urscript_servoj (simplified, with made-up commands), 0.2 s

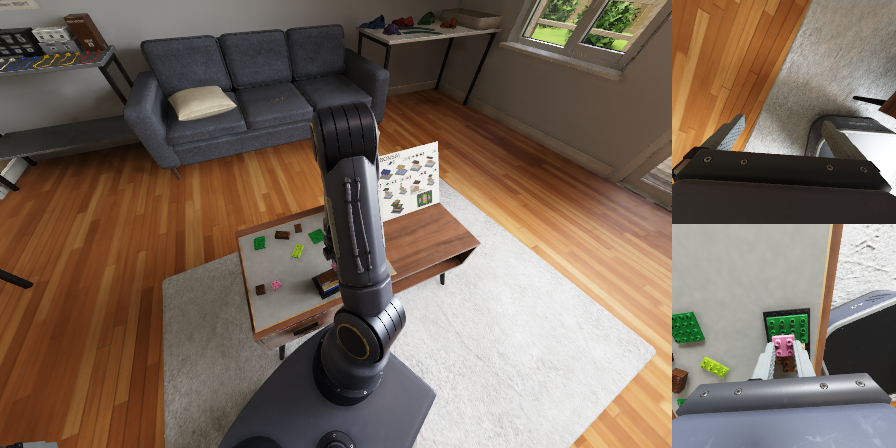R joints 1 29 -40 130 10 15 65, 285 -361 536, 1 0 -100, -94 35 -1, 24. L joints 27 29 -5 97 -21 46 -17, 421 437 597, 0 0 -100, 0 -100 0, 110. Torso joints 227. Base. Head -49 50. Camera 23 -57 1244, 42 -48 -77, -75 -66 0
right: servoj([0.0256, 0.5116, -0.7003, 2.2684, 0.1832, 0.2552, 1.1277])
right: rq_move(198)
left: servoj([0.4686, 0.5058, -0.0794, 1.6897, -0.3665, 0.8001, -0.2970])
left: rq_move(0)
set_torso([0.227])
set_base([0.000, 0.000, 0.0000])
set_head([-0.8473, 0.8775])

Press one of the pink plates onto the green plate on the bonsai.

right: servoj([0.0883, 0.5198, -0.6665, 2.2828, 0.1881, 0.2169, 1.0921])
right: rq_move(254)
set_base([0.000, 0.000, 0.0001])
